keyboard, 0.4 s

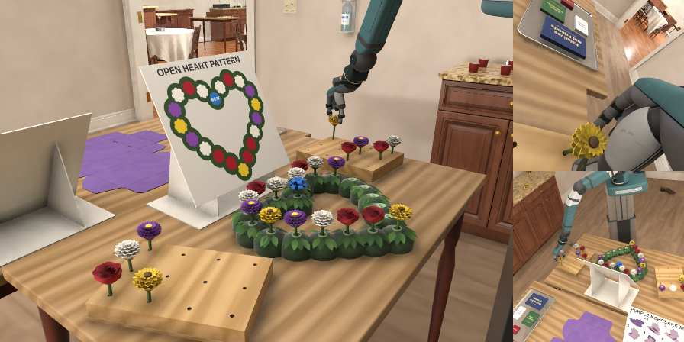R 260 391 1430, 0 100 1, -37 -1 93, 27, tips 15 16 124, 15 73 126, 7 44 73. Camera 506, 0 38 93, 100 1 0

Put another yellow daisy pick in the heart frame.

> a1 r57 s59 q2 x16 thumb 0 1 0 index 0 -1 0 middle 0 0 -4
